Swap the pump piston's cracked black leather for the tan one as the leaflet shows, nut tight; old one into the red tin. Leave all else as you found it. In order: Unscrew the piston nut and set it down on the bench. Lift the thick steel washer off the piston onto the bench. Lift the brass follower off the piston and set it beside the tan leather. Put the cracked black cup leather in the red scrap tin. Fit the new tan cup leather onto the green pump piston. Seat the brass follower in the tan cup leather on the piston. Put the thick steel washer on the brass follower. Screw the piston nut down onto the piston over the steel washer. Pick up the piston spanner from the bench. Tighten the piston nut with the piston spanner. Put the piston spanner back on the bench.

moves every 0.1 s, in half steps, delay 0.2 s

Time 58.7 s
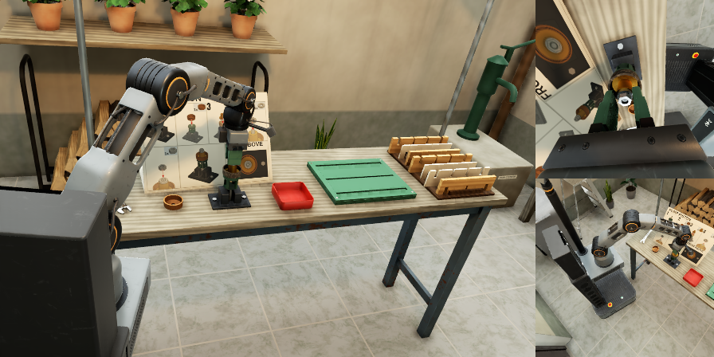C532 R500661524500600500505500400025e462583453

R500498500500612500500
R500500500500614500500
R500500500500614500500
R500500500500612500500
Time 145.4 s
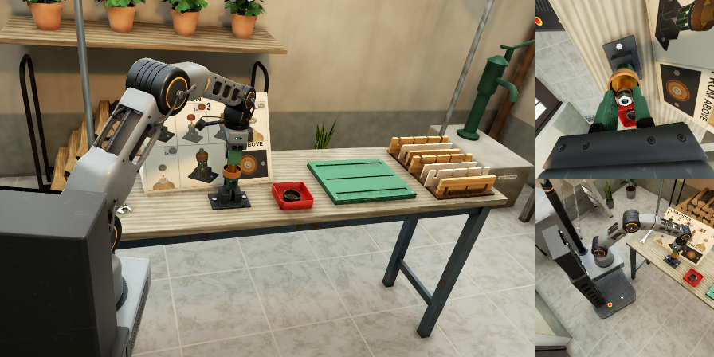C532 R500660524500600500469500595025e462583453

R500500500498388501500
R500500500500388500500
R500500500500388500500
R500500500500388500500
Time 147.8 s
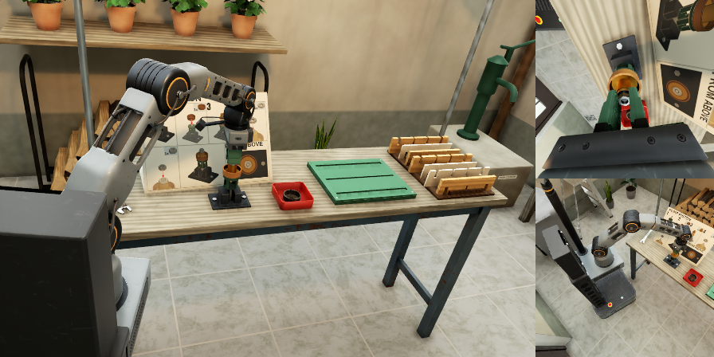C532 R500660524500600500499500600016e462584453

R498500501500614500500
R498500501502614499500
R498500501502614499500
R500500500500614500500
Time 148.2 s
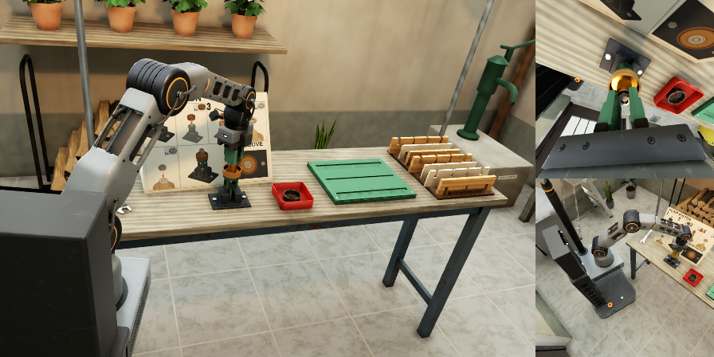C532 R500661524500600500573500568016e462584453

R500500500500614500500
R500500500500608500510
R500500500500568500509
R500500500500526500500
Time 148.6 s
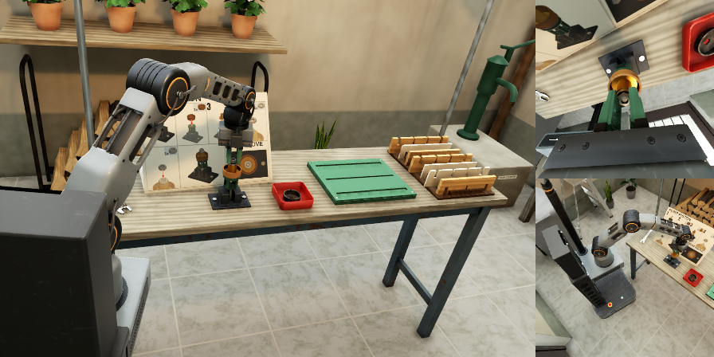C532 R500661524500600500600500491016e462584453

hold
hold
hold
hold
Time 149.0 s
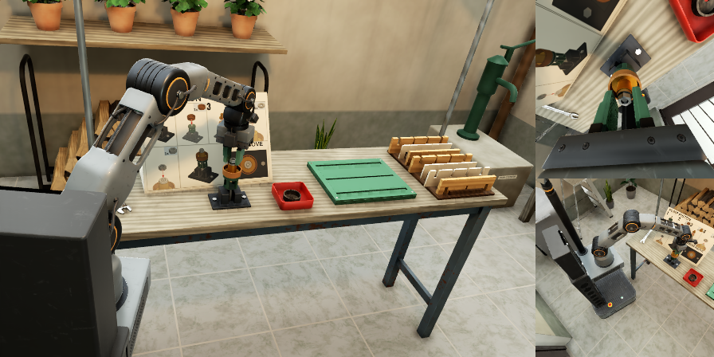C532 R500661524500600500596500471025e462584453

hold
R500500500500454500500
R500500500500408500500
R500500500500388500500
R500500500500388500500
R500500500500388500500
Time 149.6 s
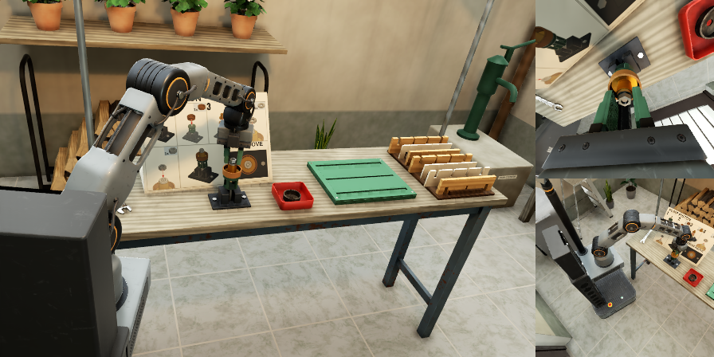C532 R500661524500600500599500513025e462584453

R500500500500388500500
R500498500500388500500
R500498500500388500500
R500500500500388500500
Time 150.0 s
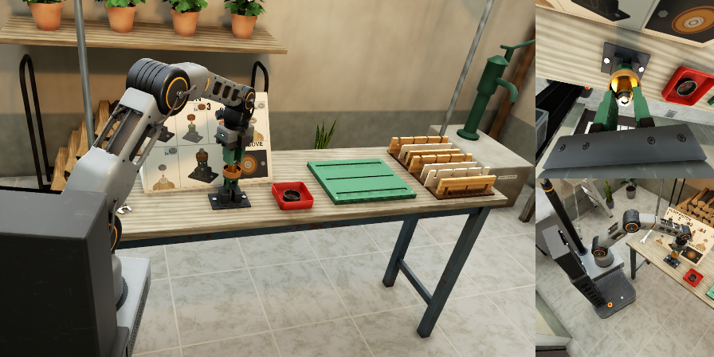C532 R500661524500600500566500575025e462584453

R500500500500386500500
R500500500498386501500
R500500500498388501500
R500500500500388500500
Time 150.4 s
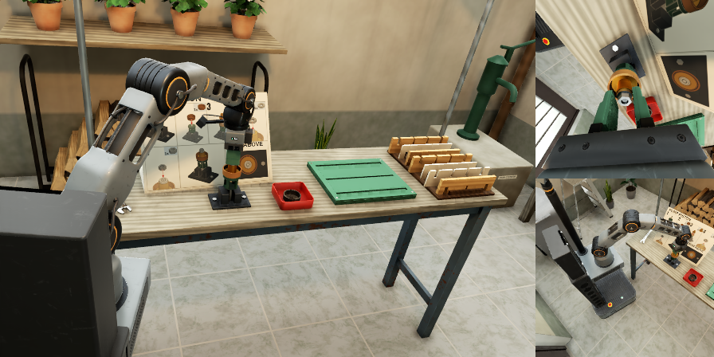C532 R500661524500600500489500599025e462583453

R500500500500388500500
R500500500500388500500
R500500500500388500500
R500500500500388500500
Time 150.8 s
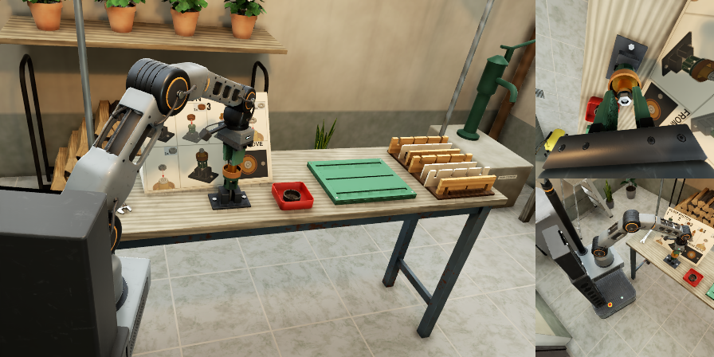C532 R500660523500600500414500551025e462584453

R500500500500388500500
R500500500500388500500
R500500500500394500486
R500500500500428500500
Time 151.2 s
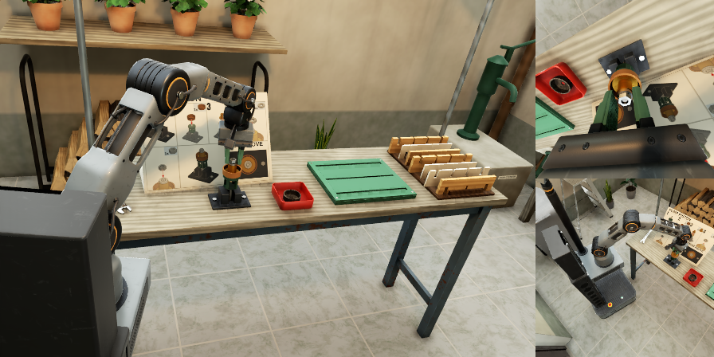C532 R500661524500600500402500481025e462584453

R500500500500464500500
R500500500500486500500
R500500500500502500500
R500500500500546500500
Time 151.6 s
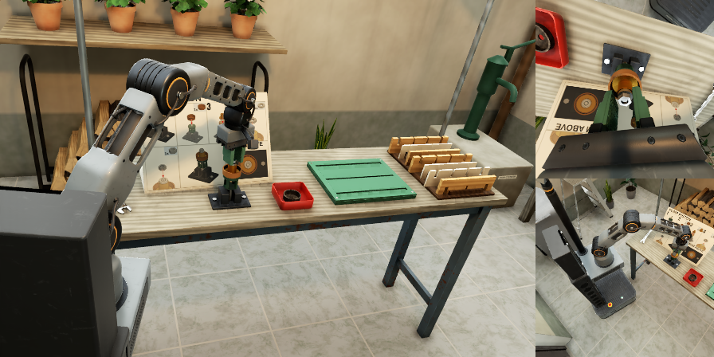C532 R500661524500600500426500433025e462584453

R500500500500590500500
R500500500500610500493
R500500500500614500500
R500500500500614500500
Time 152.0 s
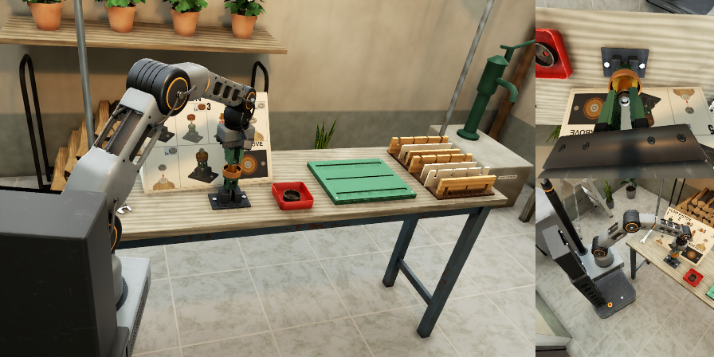C532 R500661524500600500409500459017e462584453

R500500500500614500500
R500500500500614500500
R500500500500614500500
R500500500500614500500
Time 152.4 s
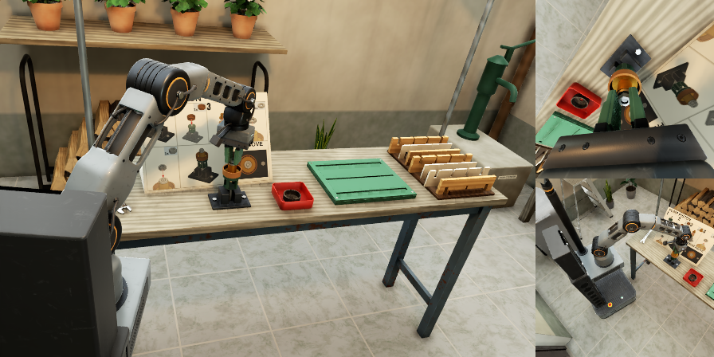C532 R500661524500600500408500540016e462584453

R500500500500614500500
R500500500500614500500
R500500500500614500500
R500500500500614500500
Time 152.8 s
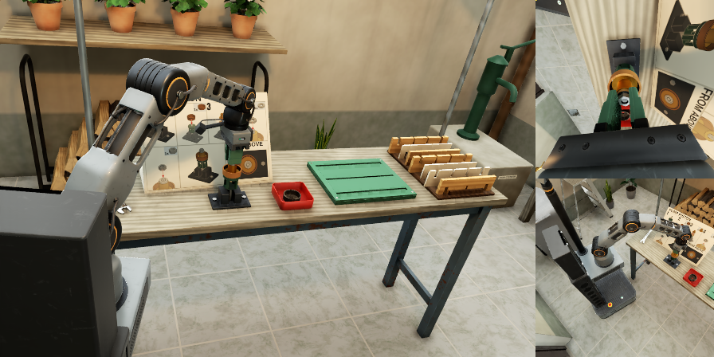C532 R500661524500600500478500598016e462584453

R500500500500614500500
R500500500500614500500
R500500500500614500500
R500500500500614500500
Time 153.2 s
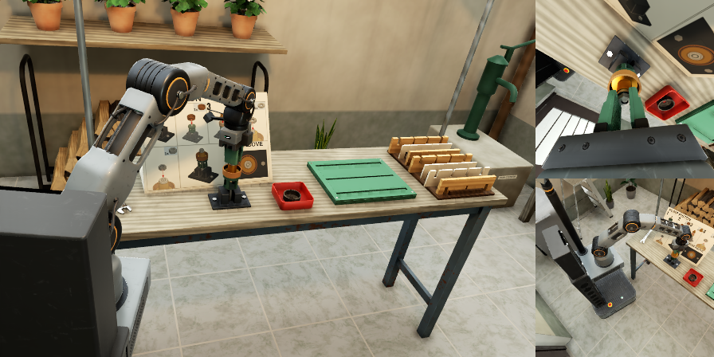C532 R500661524500600500558500582016e462584453

R500500500500614500500
R500500500500614500500
R500500500500606500510
R500500500500568500509
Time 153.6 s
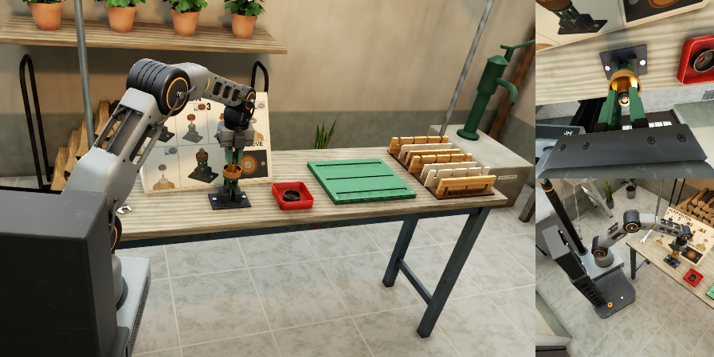C532 R500661524500600500599500512016e462584453

R500500500500526500500
hold
hold
hold
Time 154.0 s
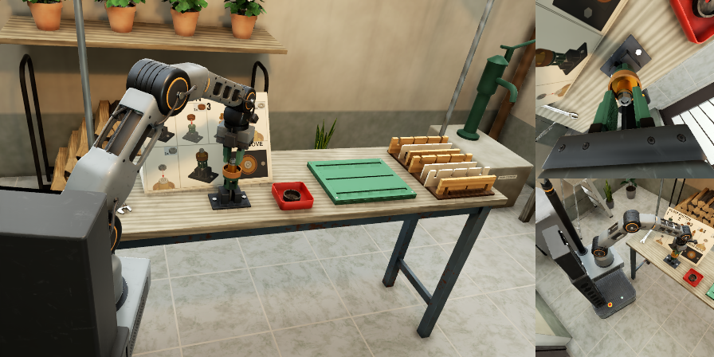C532 R500661524500600500596500471026e462584453

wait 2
R500500500500458500500
R500500500500414500500
R500500500500396500500
R500500500500396500500
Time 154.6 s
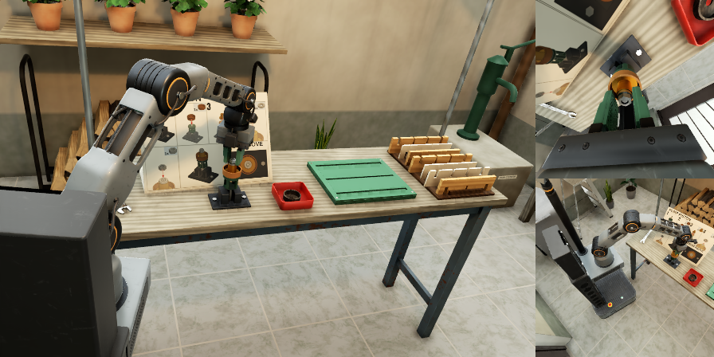C532 R500661524500600500600500491025e462584453

R500500500500396500500
R500500500500394500500
R500500500500394500500
R500500500500396500500
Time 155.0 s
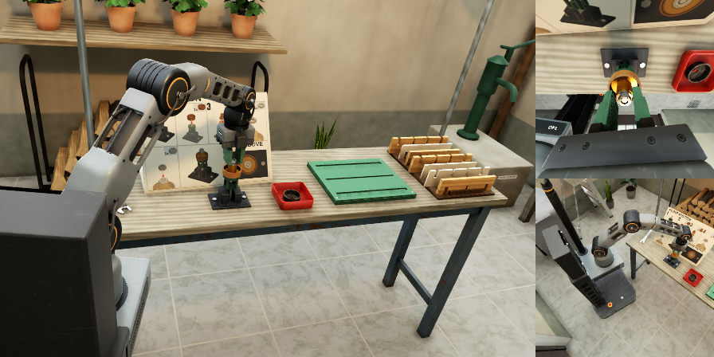C532 R500661524500600500578500563025e462584453

R500500500500396500500
R500500500500396500500
R500500500500394500500
R500500500500394500500
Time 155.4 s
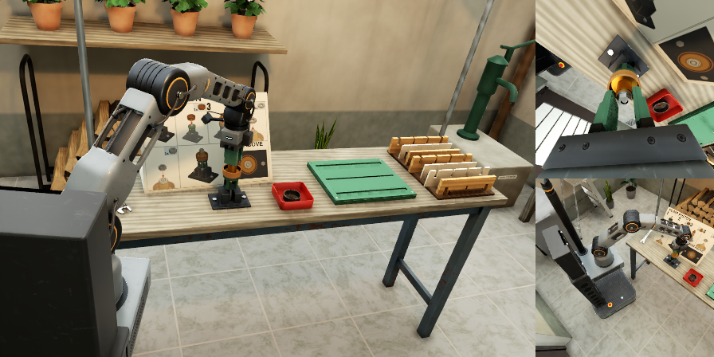C532 R500661524500600500512500599025e462584453

R500500500500396500500
R500498500500396500500
R500498500500396500500
R500500500500402500475
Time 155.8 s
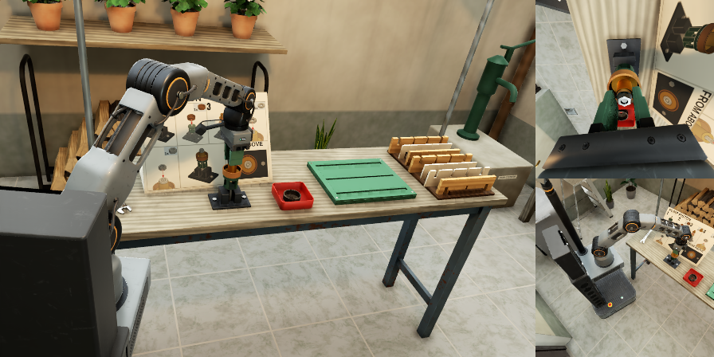C532 R500661524500600500439500579025e462584453

R500500500500432500500
R500500500500466500500
R500500500500488500500
R500500500499502498500
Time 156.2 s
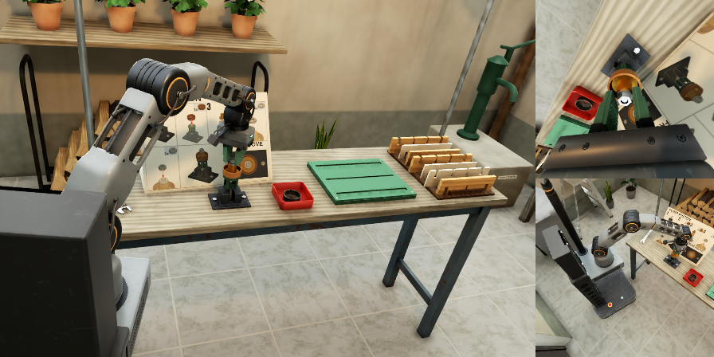C532 R500661524500600500406500534021e462584453

R500500500500540500500
R500500500500578500500
R500500500500596500500
R500500500500600500500
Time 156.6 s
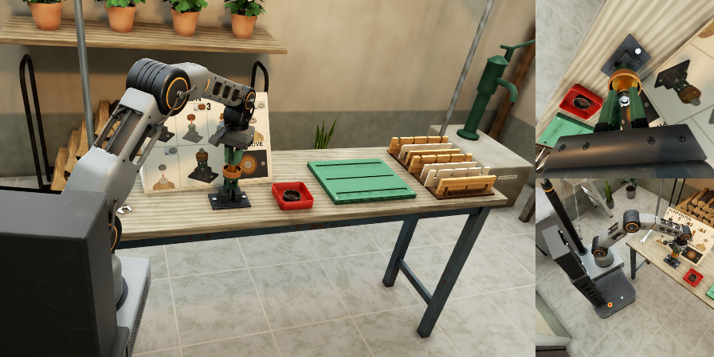C532 R500661524500600500408500540016e462584453

R500500500500600500500
R500500500500600500500
R500500500500600500500
R500500500500600500500
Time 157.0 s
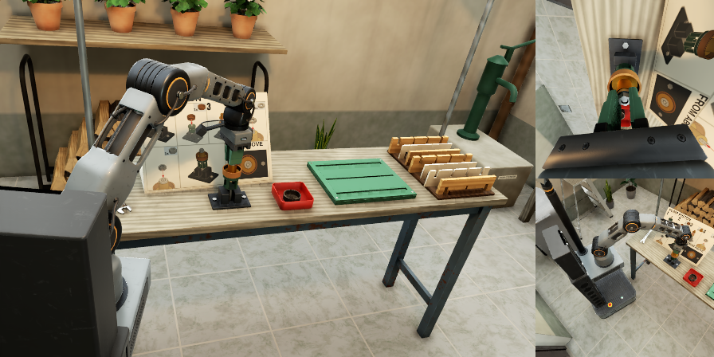C532 R500661524500600500466500594016e462584453

R498500501500600500500
R498500501500600500500
R498500501500600500500
R498500501500598500500
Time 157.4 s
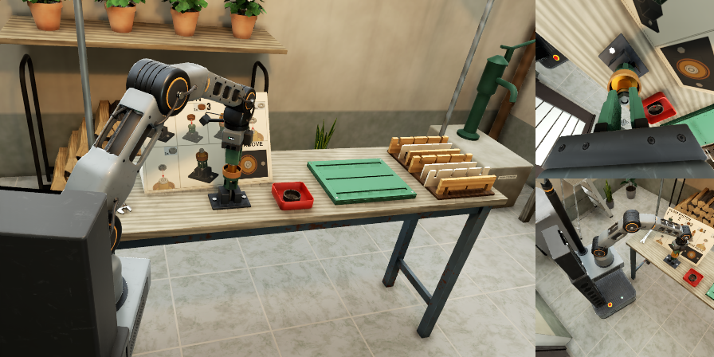C532 R500661524500600500538500593016e462584453

R498500501500600500500
R500500500500596500500
R500500500502574499500
R500500500502550499500
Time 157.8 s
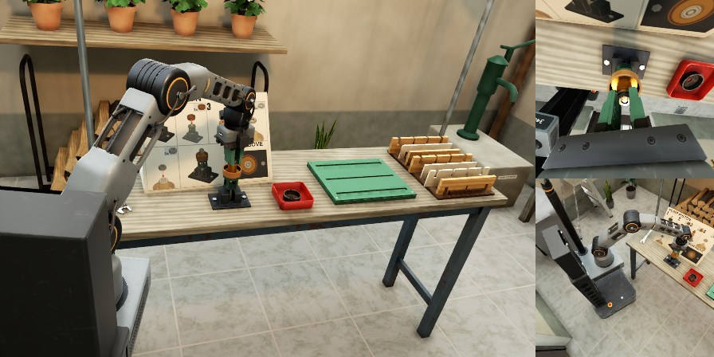C532 R500661523500600500590500544016e462584453

R498500501500540500500
R498500501500538500500
R498500501500536500500
R498500501500534500500
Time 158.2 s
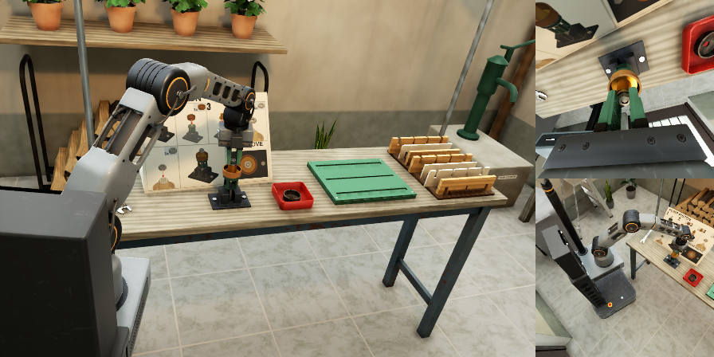C532 R500661523500600500600500507016e462584453

R500500500500522500500
hold
hold
R500500500501504502514
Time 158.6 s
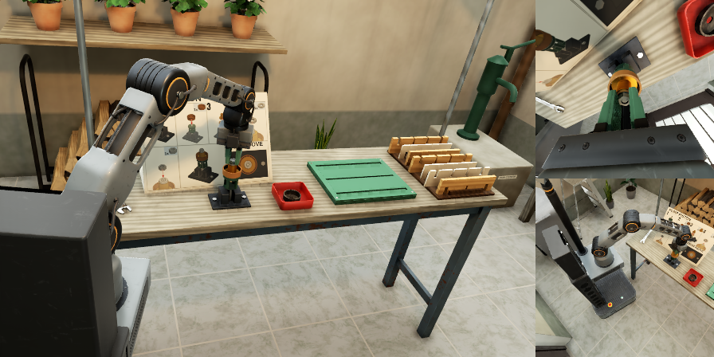C532 R500661524500600500599500489016e462584453

hold
R500500500500502500500
hold
hold
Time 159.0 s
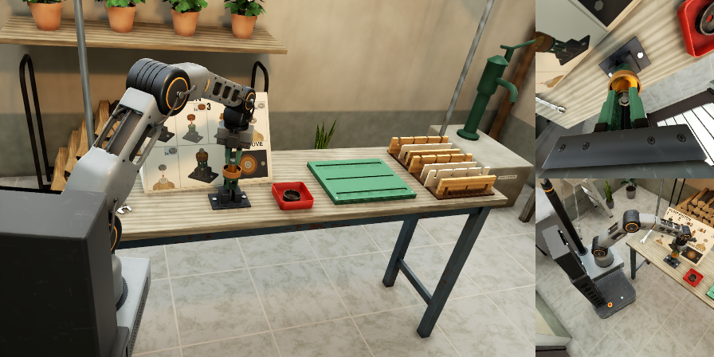C532 R500661524500600500599500489016e462584453

hold
hold
hold
R500498500
R500484500
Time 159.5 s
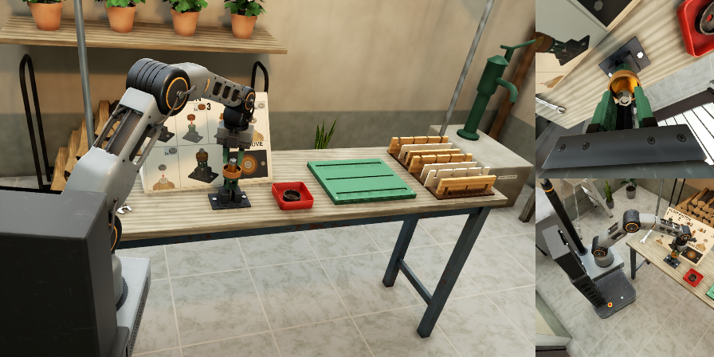C532 R500661524500600500599500488030e462584453

R497470499500498500512
R484460498500484500500
R468458495500466500500
R446470490500438500500
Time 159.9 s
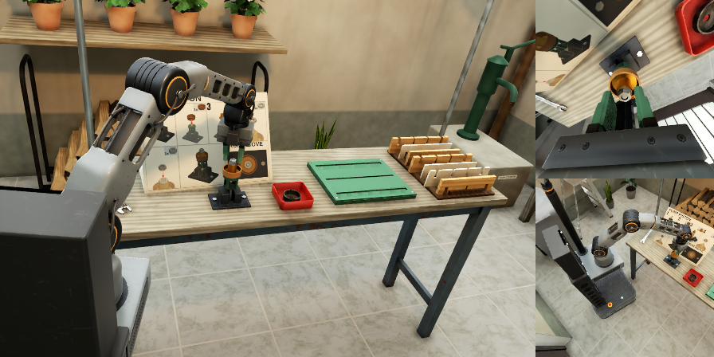C532 R500658523500600500599500488030e461583452

R432484487500414500500
R426498486498402501500
R425506484498400501500
R425512484500400500500
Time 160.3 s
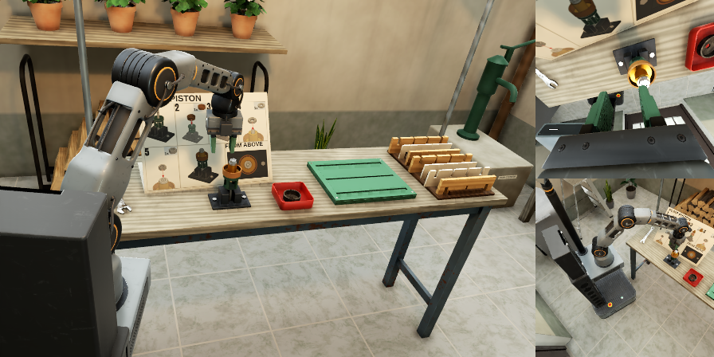C532 R488651522500600500592500539042e454576447

R424514486500398500500
R426516486500398500500
R427518488498400501500
R428522485498400501500
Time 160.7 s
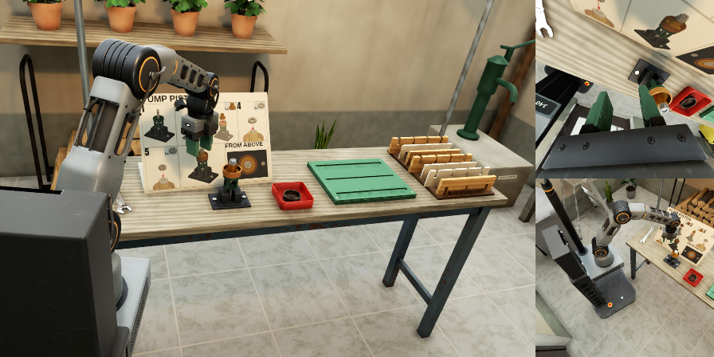C532 R473654519500600500550500587042e448573444

R428524485500400500500
R429526487500400500500
R429526487498398501500
R431530486498398501500
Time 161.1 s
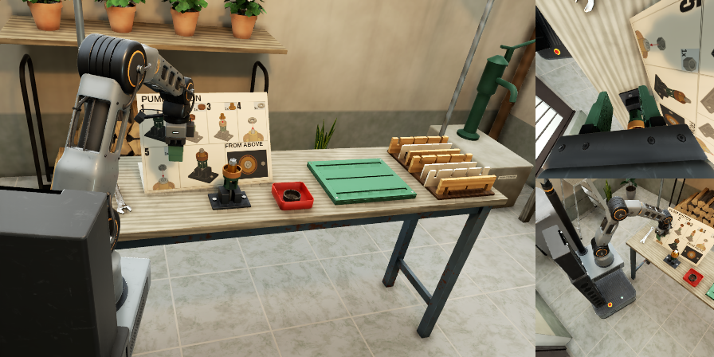C532 R456659516501600500469500595042e442570441

R432530487500400500500
R432532487500400500500
R432536487498400501500
R435540488498400501500
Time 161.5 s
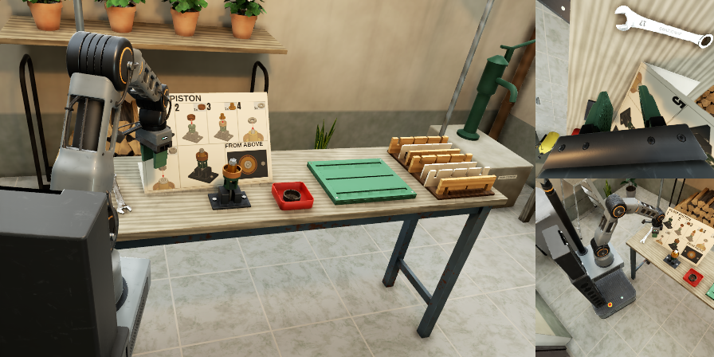C532 R441665514501600500413501549042e437570442

R437542488501402502500
R442546488501412502500
R449550488500428500500
R464550493500458500500
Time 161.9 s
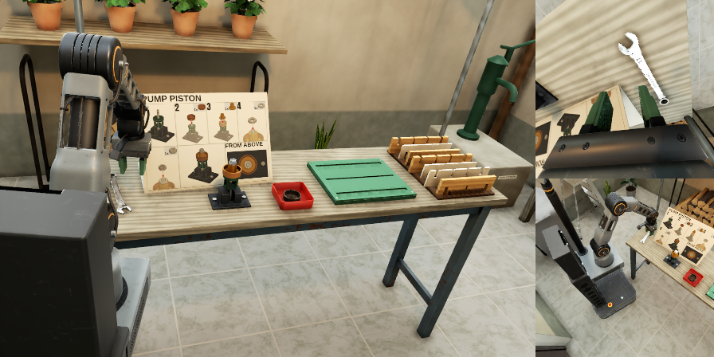C532 R427674511500600500402500479042e432572445

R478542495
R490524499
R497508499
R500500500500500500500
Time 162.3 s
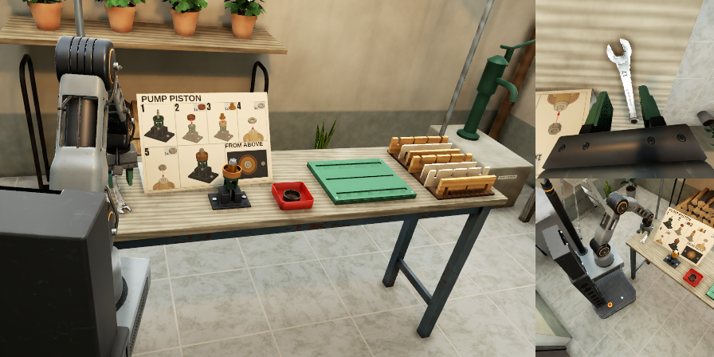C532 R420684510500600500411500454042e429575449

hold
R499502503500500500494
R492514520
R483528535
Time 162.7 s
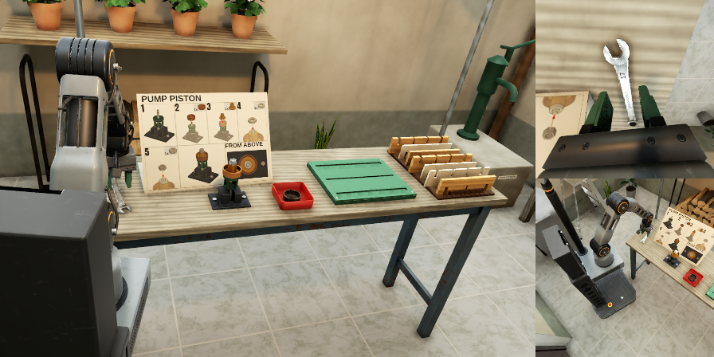C532 R420684510500600500411500454042e429575449

R483544533
R487550520
R494542509
R498530504
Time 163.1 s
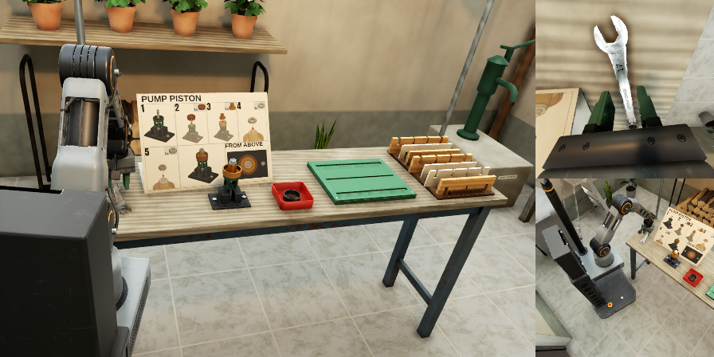C532 R417691516500600500411500454036e427580455

R500516500
hold
hold
R500498500500500500464
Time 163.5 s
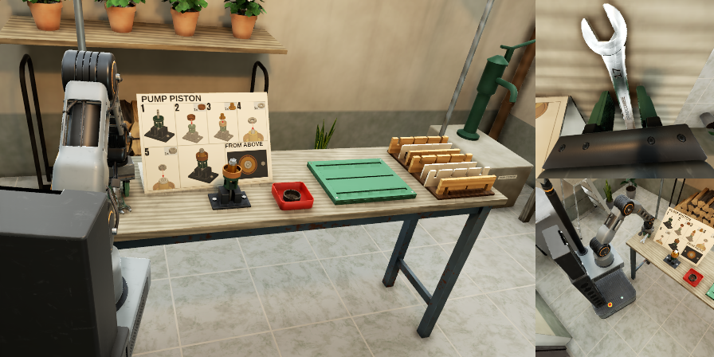C532 R417697517500600500411500454036e426585459

hold
hold
hold
hold
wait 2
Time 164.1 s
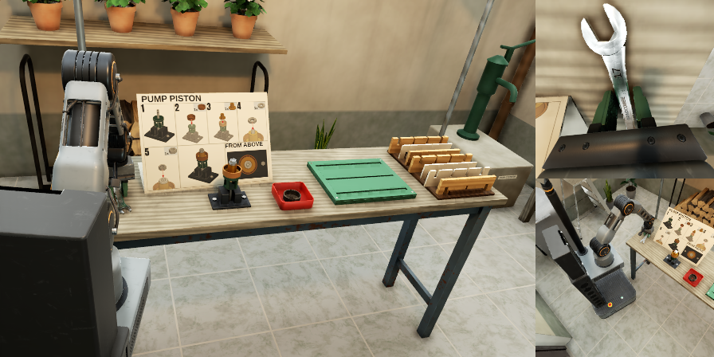C532 R417697517500600500411500454023e426585459

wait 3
R500488500
R502468499500502500500
R503436498500514500500
R507408493498528501500
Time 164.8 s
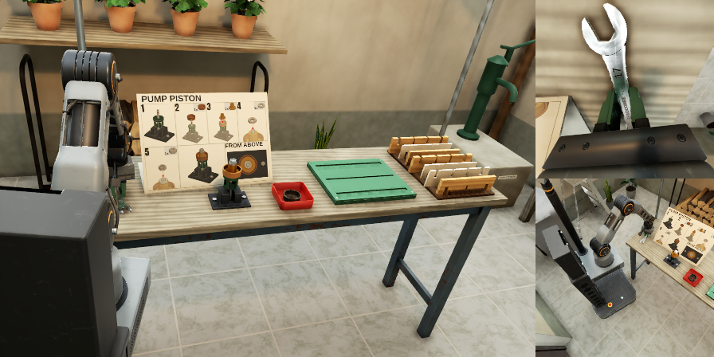C532 R417695517500600500411500454018e426583458

R516394485498536501500
R526392478500540500500
R539398472500540500500
R550406467499538498500
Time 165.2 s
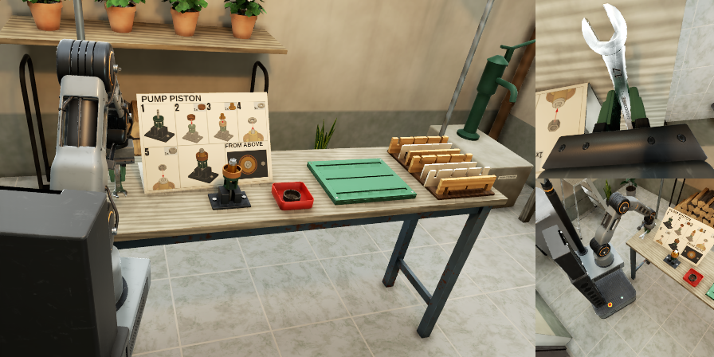C532 R419676514500600500404500473018e429573445

R564416463499538498500
R576426462498540501500
R587438465498540501500
R595450469499538498500
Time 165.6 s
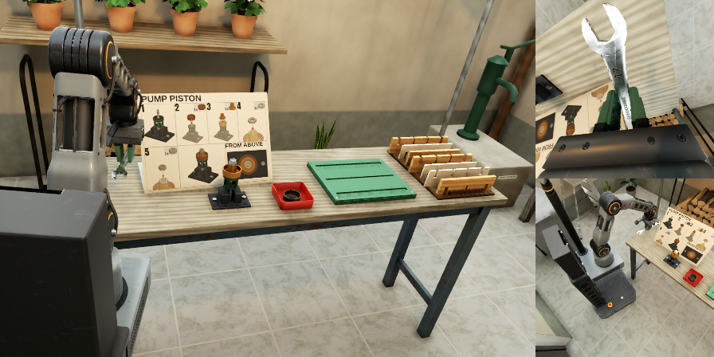C532 R430656507500600500400500502018e435565431

R603460478499538498500
R609470484500540500500
R613480493500540500500
R613488500499538498500
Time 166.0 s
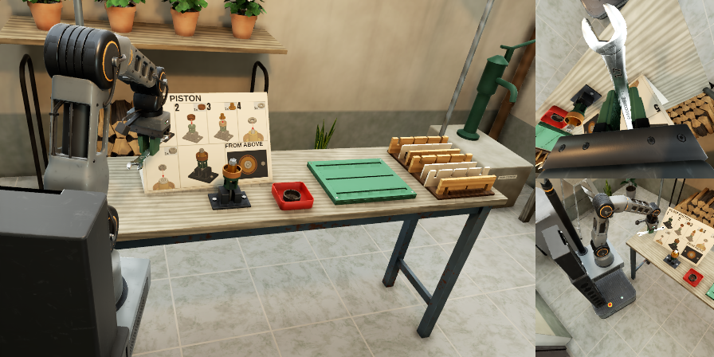C532 R448647501500600500403500526018e438563424

R614496509499538498500
R615502518499540498500
R614506524499540498500
R612510532501538497500
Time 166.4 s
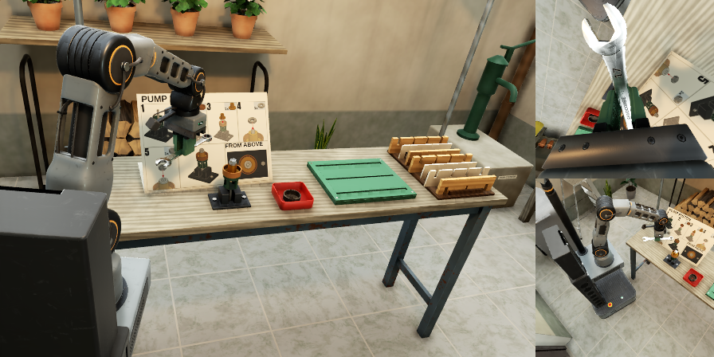C532 R471644501499600500415499552018e444564426

R608516537502538499500
R607520542502538499500
R604524549500540500500
R600526554500540500500
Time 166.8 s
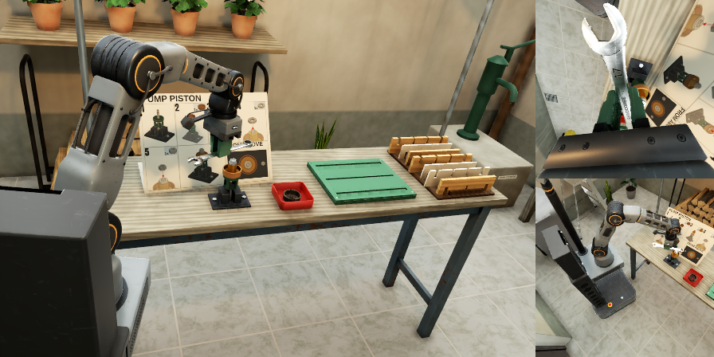C532 R497646507499600500436500577018e457572439

R594530560502538499500
R589532566501538497500
R576534565501536497500
R561538563502532499500
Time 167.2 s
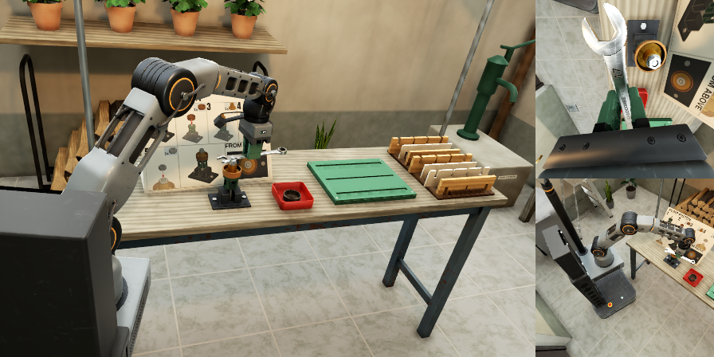C532 R515651517499600500456500590018e467583449

R536536551502524499500
R515534538500518500500
R504520521
R503508508500504500500
